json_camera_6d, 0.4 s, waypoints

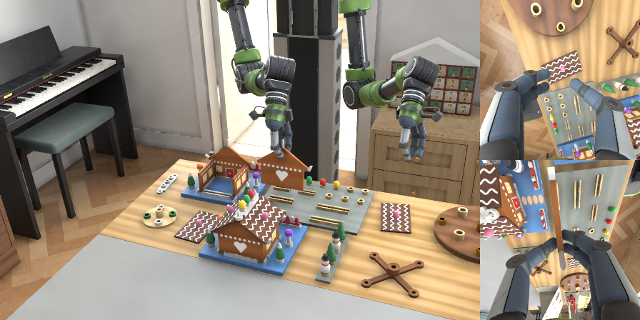R 121 -23 1548, 17 88 44, 40 -47 78, 2, tips 0 -10 144, 12 9 147, -12 9 147. L 489 -16 1529, 11 95 29, -66 29 -70, 30, tips 0 24 145, 12 -23 146, -12 -24 147. Base. Camera 951, -7 -88 -48
{"right": {"position": [0.121, -0.023, 1.548], "rotation": [-0.898, -0.042, 0.438, 0.405, -0.473, 0.783], "gripper": 0.002, "thumb": [0.000, -0.010, 0.144], "index": [0.012, 0.009, 0.147], "middle": [-0.012, 0.009, 0.147]}, "left": {"position": [0.489, -0.016, 1.529], "rotation": [0.746, 0.113, -0.657, -0.658, 0.286, -0.697], "gripper": 0.030, "thumb": [0.000, 0.024, 0.145], "index": [0.012, -0.023, 0.146], "middle": [-0.012, -0.024, 0.147]}, "base": [0.000, 0.000, 0.000]}

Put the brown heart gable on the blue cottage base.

{"right": {"position": [-0.023, -0.078, 1.599], "rotation": [-0.901, -0.076, 0.426, 0.406, -0.491, 0.771], "gripper": 0.000, "thumb": [0.000, 0.007, 0.136], "index": [0.012, -0.006, 0.140], "middle": [-0.012, -0.005, 0.140]}, "left": {"position": [0.489, -0.016, 1.529], "rotation": [0.745, 0.112, -0.657, -0.657, 0.286, -0.697], "gripper": 0.030, "thumb": [0.000, 0.024, 0.145], "index": [0.012, -0.022, 0.146], "middle": [-0.012, -0.024, 0.147]}, "base": [0.000, 0.000, 0.000]}
